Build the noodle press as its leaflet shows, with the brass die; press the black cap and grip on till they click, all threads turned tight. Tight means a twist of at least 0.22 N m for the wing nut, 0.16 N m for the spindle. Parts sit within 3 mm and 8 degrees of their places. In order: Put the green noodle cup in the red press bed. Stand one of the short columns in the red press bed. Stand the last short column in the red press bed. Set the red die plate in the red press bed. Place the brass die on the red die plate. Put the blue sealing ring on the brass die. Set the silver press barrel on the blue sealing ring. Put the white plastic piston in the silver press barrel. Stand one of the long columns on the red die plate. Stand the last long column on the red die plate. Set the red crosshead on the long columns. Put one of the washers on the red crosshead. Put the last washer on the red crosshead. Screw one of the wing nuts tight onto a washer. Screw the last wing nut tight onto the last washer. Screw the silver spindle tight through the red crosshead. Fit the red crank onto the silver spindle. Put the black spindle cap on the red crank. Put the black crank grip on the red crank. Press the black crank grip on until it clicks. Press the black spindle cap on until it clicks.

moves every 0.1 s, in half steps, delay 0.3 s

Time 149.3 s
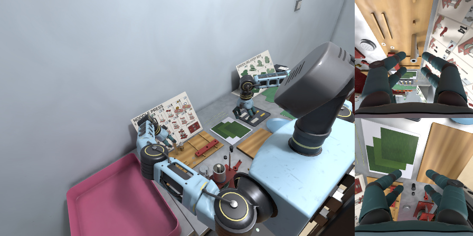C537 R570666447500600500574500433047t518469631i519531631m481531631r481469631e643605422 L459677424535591524443501582031t518524631i519477631m481476631r481524631e463612339

L500536497
hold
hold
L502500496
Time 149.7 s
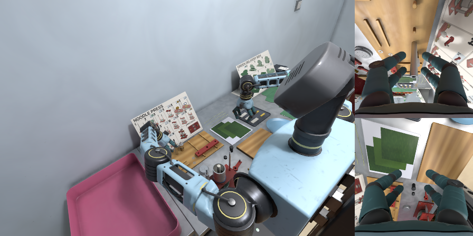C537 R570666447500600500574500433047t518469631i519531631m481531631r481469631e643605422 L459687424535590524443501582031t518524631i519477631m481476631r481524631e465617341

Lt500494500i500506500m500505500r500495500
hold
Lt500494500i500506500m500505500r500495500
Lt500494500i500506500m500505500r500495500
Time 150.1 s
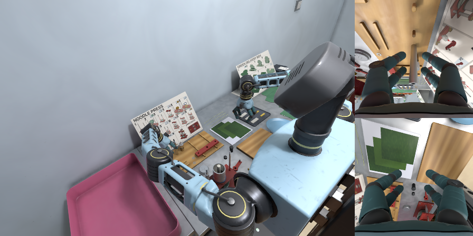C537 R570666447500600500574500433047t518469631i519531631m481531631r481469631e643605422 L459689424535591524443501582029t518522631i519478631m481477631r481523631e465618341

Lt500494500i500506500m500505500r500495500
Lt500494500i500506500m500505500r500495500
Lt500494500i500506500m500505500r500495500
Lt500494500i500506500m500500499r500500499
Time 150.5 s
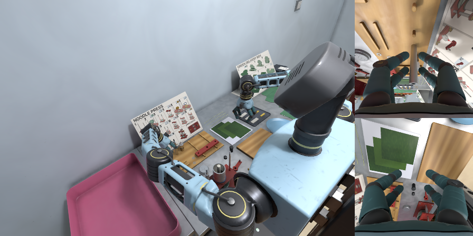C537 R570666447500600500574500433047t518469631i519531631m481531631r481469631e643605422 L459689424535591524443501582013t518514631i519485631m481483631r481517631e465618341

Lt500494500i500506500m500500499r500501500
Lt500497499m500502499r500498499
Lt500497498i500505497m500508498r500492498
Lt500493496i500511494m500515495r500485495
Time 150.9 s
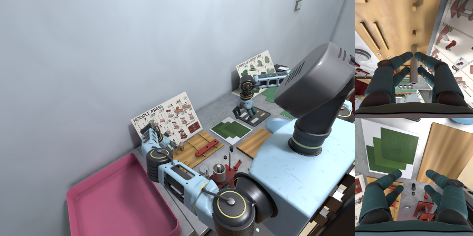C537 R570666447500600500574500433047t518469631i519531631m481531631r481469631e643605422 L459689424535591524443501582000t518507632i519492632m481484631r481516631e465618341

Li500511494
Lt500499499i500503498m500506498r500495498
hold
Li500502498
hold
L502492496i500502499
L502478496i500503499
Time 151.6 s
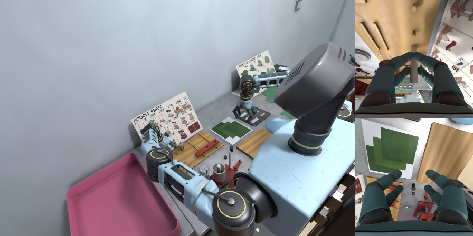C537 R570666447500600500574500433047t518469631i519531631m481531631r481469631e643605422 L459689424535591524443501582000t518506630i519493630m481486631r481515631e465618341

L500464497
L500452497
L502446496m500504499r500496499
L504438495500502500500
L514432489500508500500
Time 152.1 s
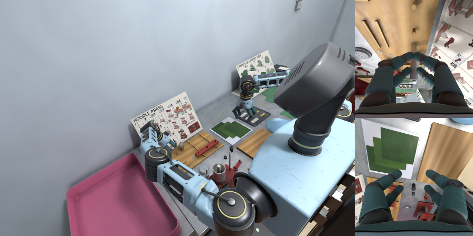C537 R570666447500600500574500433047t518469631i519531631m481531631r481469631e643605422 L459684424535591524442501582000t518506630i519493630m481488630r481513630e464615340

L531426479500518500500
L559424462500534500500
L587422443502550499500t500498501i500503501m500502502r500499502
L611420431500562497500
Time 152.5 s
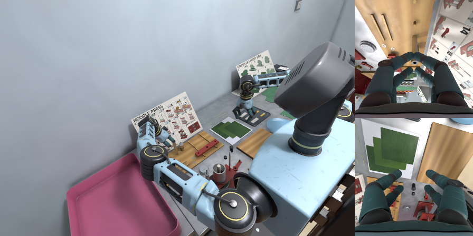C537 R570666447500600500574500433047t518469631i519531631m481531631r481469631e643605422 L461674423536591523446500584000t518506630i519493630m481491630r481510629e462609337

L621418425499570498500m500502501r500498501e491448474
L626416421499572498500m500504500r500496500
L626418421499574498500t500497499i500505498m500503499r500497499
L626418421498574497500t500495498i500508497m500505498r500495498
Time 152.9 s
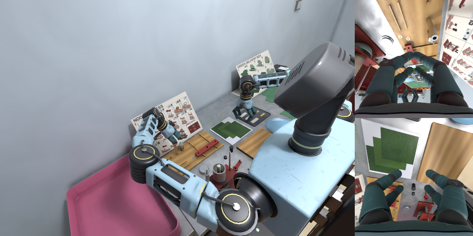C537 R570666447500600500574500433047t518469631i519531631m481531631r481469631e643605422 L477661413541591511474500597000t518506632i519493632m481493631r481509631e457601330

L627418423498574497500m500505498
L629418422496574498500m500505498
L629418422497574500500i500507497e531458524
L626420424499572498500e537458529
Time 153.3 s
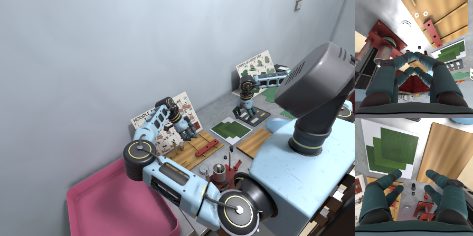C537 R570666447500600500574500433047t518469631i519531631m481531631r481469631e643605422 L498647400542591493515500599000t518506632i519494632m481494631r481507631e458593329

L620422426499568498500i500506497
L603440437498558497500
L580466449496544498500t500496498m500504498
L550496467498530497500
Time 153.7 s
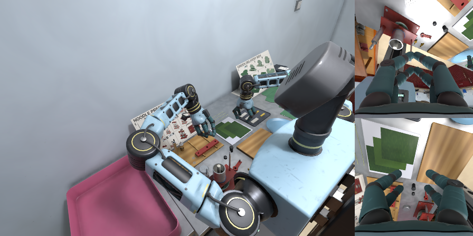C537 R570666447500600500574500433047t518469631i519531631m481531631r481469631e643605422 L519634388535591477553501585000t518506632i519494632m481494631r481507631e464586332

L525520481i500506497
L510526490t500497498
L504520495
L502510496500500500500i500505497
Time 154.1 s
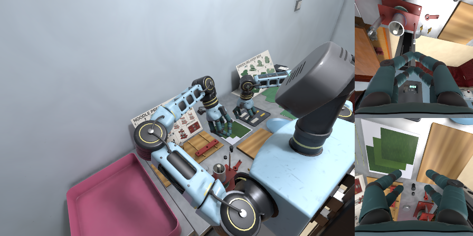C537 R570666447500600500574500433047t518469631i519531631m481531631r481469631e643605422 L530631381530590469570501572000t518506631i519493632m481494631r481507631e467584336

L500504497
hold
Lt500497499i500505498r500497498
Lt500498499
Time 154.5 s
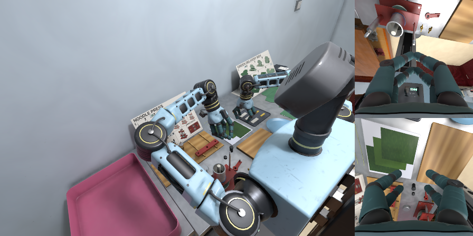C537 R570666447500600500574500433047t518469631i519531631m481531631r481469631e643605422 L530633381530590469570501571000t518506631i519493631m481494631r481507631e467585337

hold
Li500505498
hold
Li500504498
hold
hold
L498500497m500503498
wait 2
L482508506500492500500t500500499i500502498m500501499r500498499
L463516518500480500500t500509500i500493500m500493500r500506500
L431530538500462500500t500517501i500483501m500485501r500514501
L405542553503446500500t500518501i500482501m500483501r500516501
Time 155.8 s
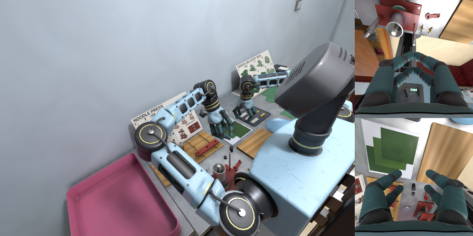C537 R570666447500600500574500433047t518469631i519531631m481531631r481469631e643605422 L530634381530590469570501571000t518506631i519493631m481494630r481507630e467586337

L383550564503436500500e466524468
L372556570501430502500t500505500i500494500
L368558574501426502500t500501500
L368558574501424502500t500499500m500499500
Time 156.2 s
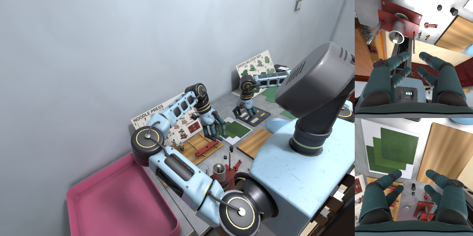C537 R570666447500600500574500433047t518469631i519531631m481531631r481469631e643605422 L518639388537590476553501585028t518523632i519479631m481480631r481520631e462590332

L368558574502424503500
L368558574502426503500i500501500
L367558576502426503500
L369558575502426503500t500499500r500499500
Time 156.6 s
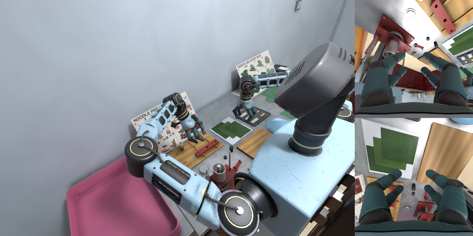C537 R570666447500600500574500433047t518469631i519531631m481531631r481469631e643605422 L497648401543590493513501599034t518525631i519475631m481476631r481524631e458595329

L375556573502428503500
L385554568502432503500
L410556551502446503500
L438558535502462503500
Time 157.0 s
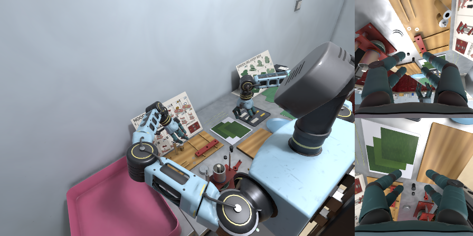C537 R570666447500600500574500433047t518469631i519531631m481531631r481469631e643605422 L475658414542590511471501596032t518524631i519476631m481476631r481524631e459601332

L468552517
L486540508
L497524500501496502500
hold
